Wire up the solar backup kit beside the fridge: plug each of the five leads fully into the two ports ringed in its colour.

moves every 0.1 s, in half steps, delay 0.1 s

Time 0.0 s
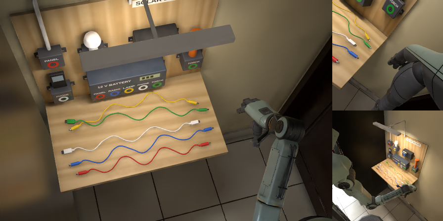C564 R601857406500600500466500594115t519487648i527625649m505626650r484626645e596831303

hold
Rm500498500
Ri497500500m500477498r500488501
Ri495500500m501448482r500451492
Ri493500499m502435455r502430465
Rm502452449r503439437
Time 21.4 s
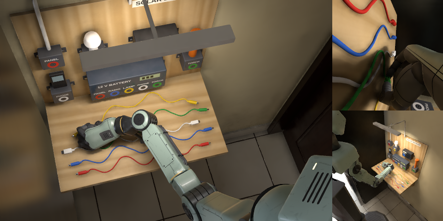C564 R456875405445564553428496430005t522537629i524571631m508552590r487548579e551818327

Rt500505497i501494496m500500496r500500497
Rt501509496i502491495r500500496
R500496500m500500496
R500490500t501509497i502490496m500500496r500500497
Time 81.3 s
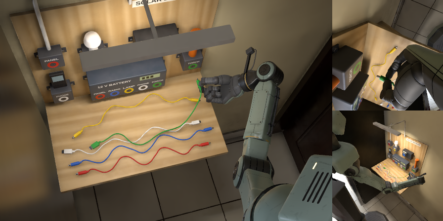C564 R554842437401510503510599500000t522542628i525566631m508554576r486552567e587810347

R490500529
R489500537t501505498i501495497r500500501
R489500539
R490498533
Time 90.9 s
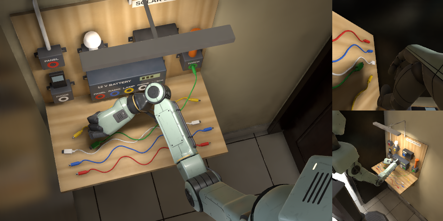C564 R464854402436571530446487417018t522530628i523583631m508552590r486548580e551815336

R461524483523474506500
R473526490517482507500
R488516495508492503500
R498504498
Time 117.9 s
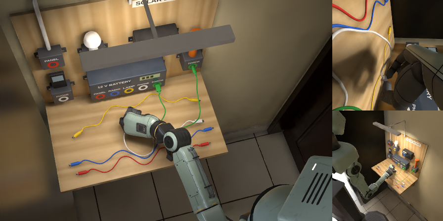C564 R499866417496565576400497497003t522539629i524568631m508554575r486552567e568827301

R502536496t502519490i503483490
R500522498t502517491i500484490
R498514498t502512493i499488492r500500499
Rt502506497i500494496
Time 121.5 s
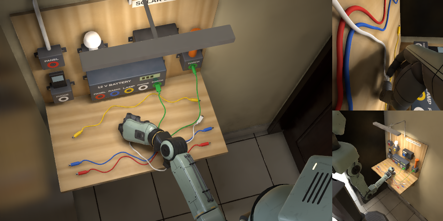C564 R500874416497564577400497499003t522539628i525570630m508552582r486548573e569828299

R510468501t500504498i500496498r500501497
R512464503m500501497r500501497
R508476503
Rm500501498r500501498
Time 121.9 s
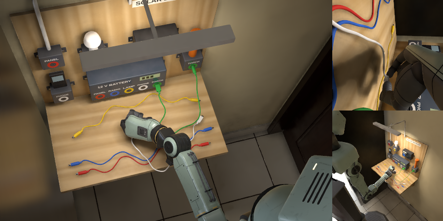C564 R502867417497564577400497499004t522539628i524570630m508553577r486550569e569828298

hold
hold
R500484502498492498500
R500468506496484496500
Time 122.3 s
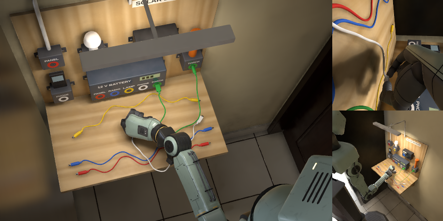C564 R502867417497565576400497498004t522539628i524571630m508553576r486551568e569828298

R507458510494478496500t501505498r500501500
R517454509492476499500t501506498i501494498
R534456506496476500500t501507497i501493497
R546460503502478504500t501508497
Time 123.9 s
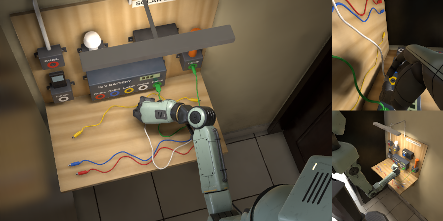C564 R509852425477565572404498472004t522539628i524570630m508554575r486552568e568825313

R489500537
R490500533500500498500t500505498
R492498525
R495498516
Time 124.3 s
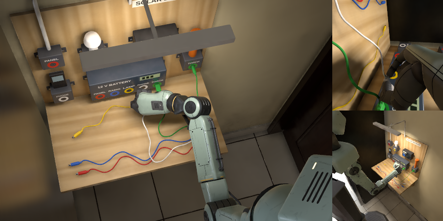C564 R507852432479566572404500472004t522539628i524570630m508554575r486552568e566823320

R497500512
R497500510
R497500508
R497500508
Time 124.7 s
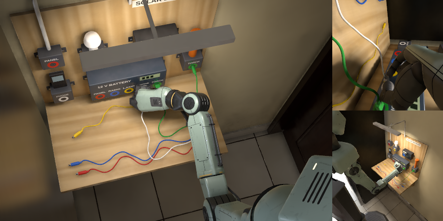C564 R506852434479566572404500472004t522539628i524570630m508554575r486552568e566823322

R497500508
R499500508t501506498i501494497
Rt501507498i501493497
Rt501508497
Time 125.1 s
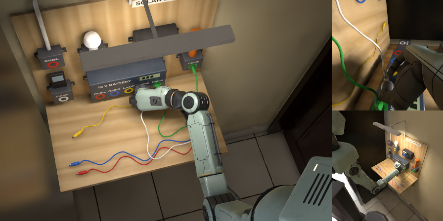C564 R506852435479566573404500472004t523539628i525570630m508554575r486552568e566822323

Rt500509496i501491496
Rt501513495i502488494m500499501
R499502510502496500500t502521489i504481488m500499502r500500501
R499502512504494502500t503527485i505476484
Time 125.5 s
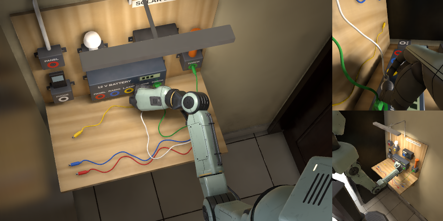C564 R506852435479565573404500472004t523539628i524570630m508554576r486552568e566822323

R497502514504494502500t503528484
R495504516i505475483m500501499r500500499
R495504518
R493504519
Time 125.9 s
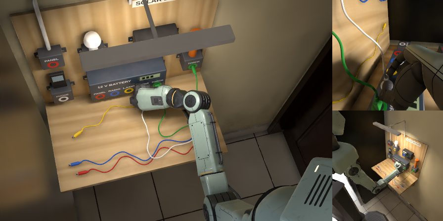C564 R506852436476564573405501469004t523540628i525570630m508554576r486552568e566822324

R493504521
R494504523
hold
hold
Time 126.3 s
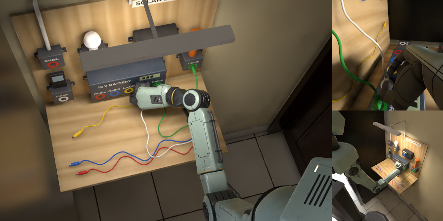C564 R506852437476564573405501469004t523540628i525570630m508554576r486552567e565821325

hold
R497502508
R498502504t502522489i504480488
R498502502t500508497i501493497
Rt500499500i501500500
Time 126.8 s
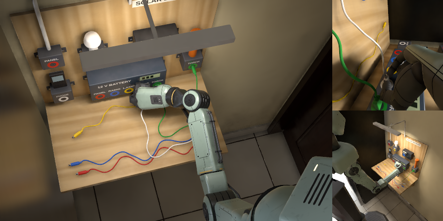C564 R506852437476564573405501469004t523540628i524570630m508554576r486552567e566822324

R498500504i500501500
Rt500499500
Rt500499500i500501500
Rt500498500i500502500
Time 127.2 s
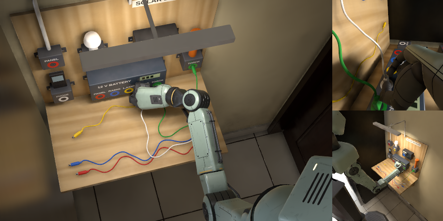C564 R506852437476564573405501469006t523538628i524572630m508554576r486552567e565822325

hold
Rt501498500
R502500496
R503500490t501497500i500502500
R505498484t500494500i499506500m500499505r500498504
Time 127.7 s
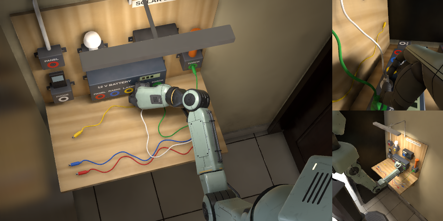C564 R506852436476564573405501469009t523536628i524574630m508554576r486552567e566822324

R507494479t500494500m500498509r500499506
R508482477m500498509r500499508
R508472477t499501501m500500507r500499507
R510470473t499503501m500500505r500499506
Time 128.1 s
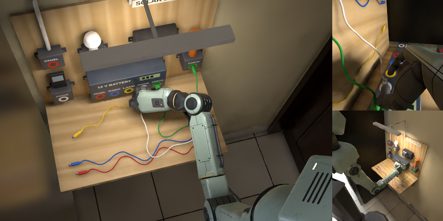C564 R507850432476564573405501468017t523530628i524579631m508552584r486550573e567823320

R510474471r500499504
R505486482m500500502
R502496494m500500501
hold
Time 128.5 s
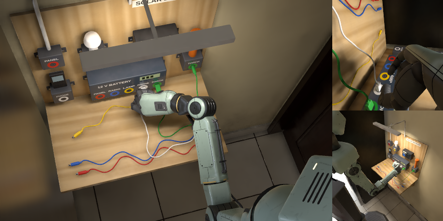C564 R509845427476564573405501469014t522532629i523579631m508552589r486549579e568824316

hold
hold
hold
R487498489492508505500t500501500i500499500
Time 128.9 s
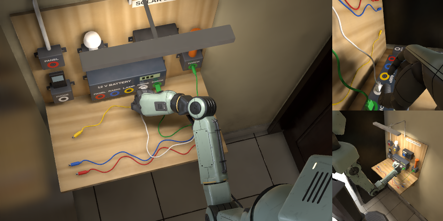C564 R509845427476564573405501469014t522533629i523579631m508552589r486549579e568824316

R474498478484520507500
R466502470478526508500
R464504467477528510500
R464504469477530512500
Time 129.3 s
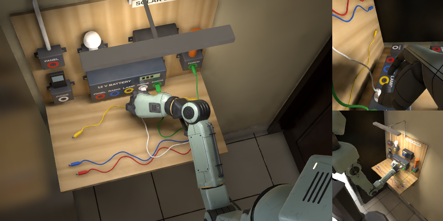C564 R504845422483572567402492484013t522534629i523579631m508552589r486549579e566825312

R464506471475530512500
R466508470475528512500
R466510470477528512500
R466510470479530512500
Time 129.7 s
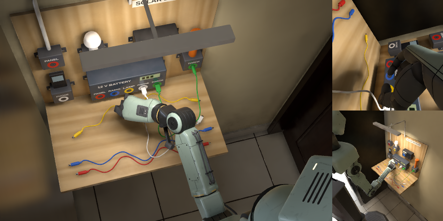C564 R497847415490582557402484506013t522534629i524579631m508552589r486549579e565826309

R466508470479530512500
R466510468479530512500
R466512470479528512500
R468512470481528513500
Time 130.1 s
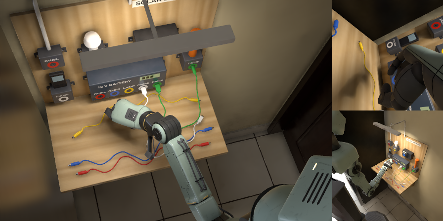C564 R489849408495589544408479532013t522534629i523579631m508552589r486549579e564826306

R468512470481530513500
R468514468481530513500
R468514466481530513500
R468514466481530513500
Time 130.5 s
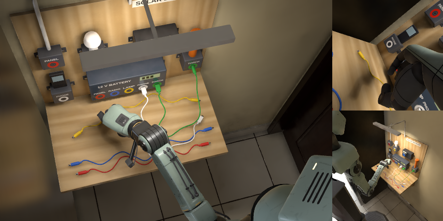C564 R482853401494595532420477556013t522534629i523579631m508552589r486549579e562826304

R466514466479530514500
R466514466479530514500
R466514466479532514500
R466514466479532514500
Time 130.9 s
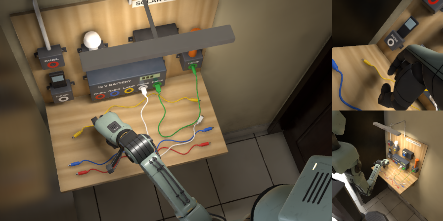C564 R474856393490598518438480576013t522534629i523579631m508552589r486549579e561826303

R466512466479534514500
R466512466479534514500
R466512466481534513500
R466510466483536513500
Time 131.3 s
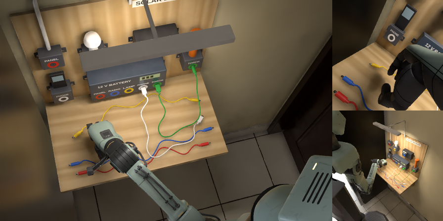C564 R465859384482598504465489593013t522534629i523579631m508552589r486549579e556826303

R468510468483538513500
R470514470485536511500
R472516474487534511500
R480522479491526509500
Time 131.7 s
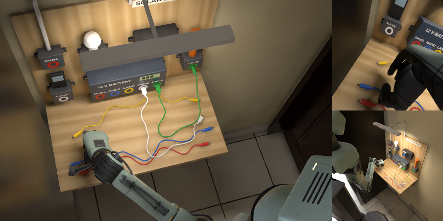C564 R459862378474597500490498600013t522534629i523579631m508552589r486549579e552825303

R489528487494516506500
R495518492496508502500
hold
hold
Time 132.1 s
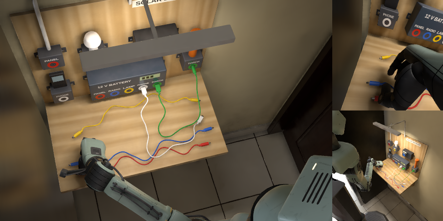C564 R455866374469595499505503600013t522534629i523579631m508552589r486549579e550825303

hold
R492508501
R484518501500502502500
R480526503
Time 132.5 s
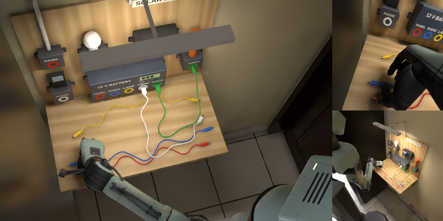C564 R454868374469595499506503600013t522534629i523579631m508552589r486549579e549824303

R480530503
R484532501
R490530501
R496520500
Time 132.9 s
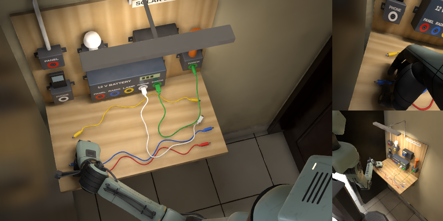C564 R450875375469595499506503600013t522534629i523579631m508552589r486549579e547823304

R500512500
hold
R502504500500502500500
Rt500501500i500498500
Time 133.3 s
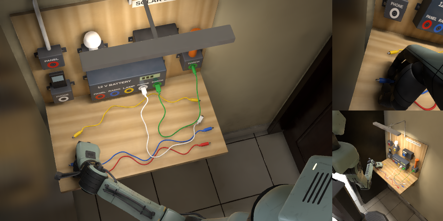C564 R450877375469595499506503600013t523534629i523579631m508552589r486549579e546823304

Rt499504500i500495500
hold
Rt499504500i500495500
Ri501495500
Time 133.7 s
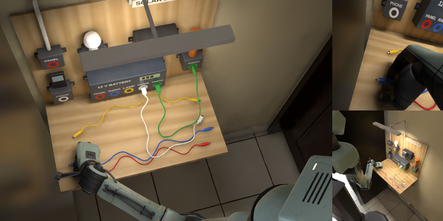C564 R450877375469595499507503600007t523537629i524574631m508552589r486549579e546823304

Ri501495500
Rt500502500i501495500
Rt499503500i500495500
Rt499504500i500495500
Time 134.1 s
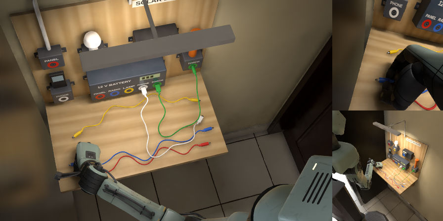C564 R450877375469595499507503600001t523540629i525568631m508552589r486549579e546823304

Rt499505500i500495500
Rt501503498i501497498m500500499r500500499
Rt501506496i501494496m500500496r500500496
Rt501508495i501493495
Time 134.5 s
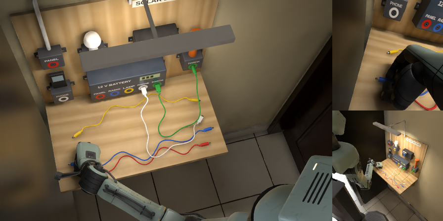C564 R450877375469595499507503600000t523541629i525566631m508552588r486549578e546823304

R498500500t500504497i501496497m500500496r500500496
R498498500t500503498i501497498m500500496r500500497
R500494500m500500496r500500497
R500488500m500500496r500501497
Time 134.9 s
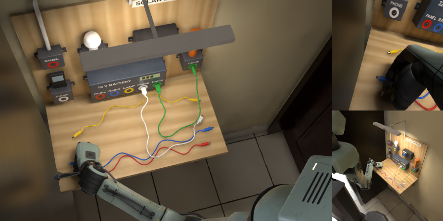C564 R450877375469595499507503600000t523541628i525566630m508552583r487549574e546823304

R500480500t500505499i501495498m500500496r500501497
R500474500
R500468500m500500497r500501497
R500464500
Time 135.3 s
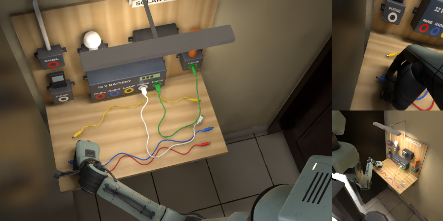C564 R450871375469595499507503600000t523542629i525566631m508553578r486550570e546823304

R500476500m500501498r500501497
hold
hold
hold
R503474516
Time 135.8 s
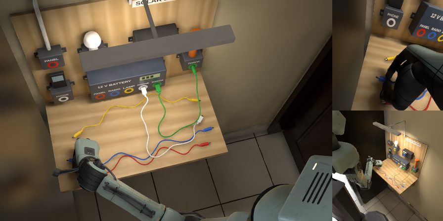C564 R450868375469595499507503600000t523542629i525566631m508553576r486551567e546823304

R507446536498502502500
R516432549496510504500t500505497i500494496m500501499r500501500
R524434554492518507500t500504498i500495497
R531462546489528513500t500505498
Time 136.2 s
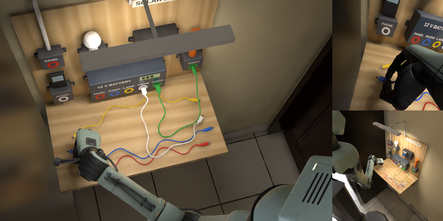C564 R452858381467594499510505599000t523542629i525566631m508554576r486551567e544822308

R536494531485538517500t500504498
R540508525483544515500t500505498i501494497
R544506525481544513500t500504498i501495497
R546498529481542513500t500505498
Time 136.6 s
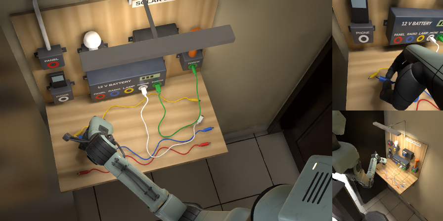C564 R459854390456590499535518592000t523542629i525566631m508554576r486552567e544821311

R549490535479542514500
R549488537479542512500t500506497i501493496
R549492535479542512500t500505498i501494497
R546498531479542512500t500506497i501493496
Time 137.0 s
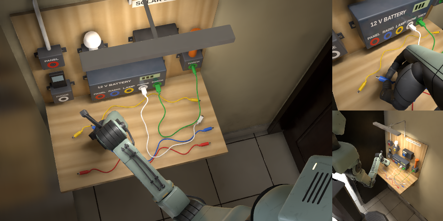C564 R470852397447584502559536572000t523542629i525566631m508554576r486552567e545821316

R544498527481542511500t501507497
R542494521481544511500t501508496i502492495
R541492517481544511500t501509496i502491494
R538496521483540509500t500510496i502490494
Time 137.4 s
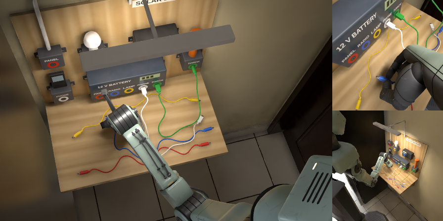C564 R481851404439579509575554537000t523542629i525566631m508554576r486552567e546819322

R532502530487536509500
R517512535490524507500
R504522532494510502500
R499516520498504500500
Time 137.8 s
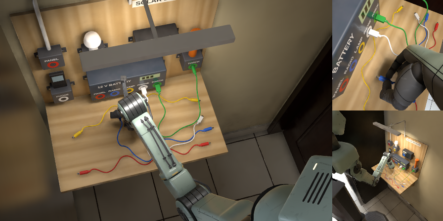C564 R486852410437576516578561515000t523542629i525566631m508554576r486552567e546818326

hold
R500500500t500508496i502491494
Rt500504498i502494496
R500500502i501495497
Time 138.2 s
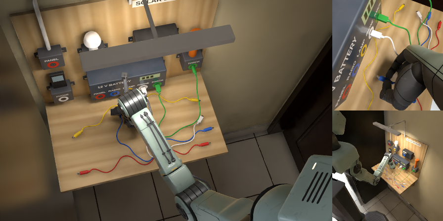C564 R486854412437576516578561513000t523542629i525566631m508554576r486552567e546817328

R497500514500498498500
R492500527500494498500
R489498537502492498500t500504498
R489500539502492496500
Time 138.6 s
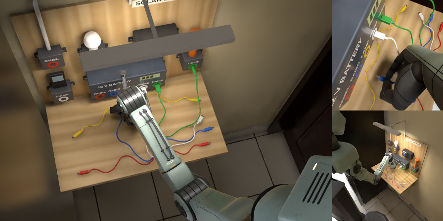C564 R485854416438577515578561516000t523542629i525566631m508554576r486552567e544814332

R492500533i501494497
R494498525t500506498i502493496
R495498516t500504498i501494497
R497500512i501495497
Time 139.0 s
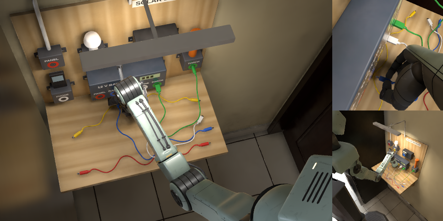C564 R483854423438578513579559518000t523542629i525566631m508554576r486552567e541811337

R497500510
R497500508
R499500508
R499498508
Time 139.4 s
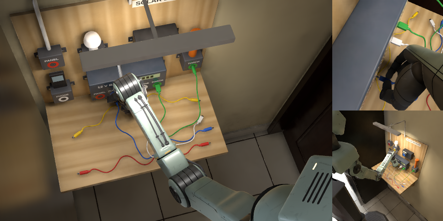C564 R482854425438578513579559518000t523541629i525566631m508554576r486552567e541810338

R498498506i501494497
Rt501506498i501493496
Rt501507498
Rt502508497i502491495
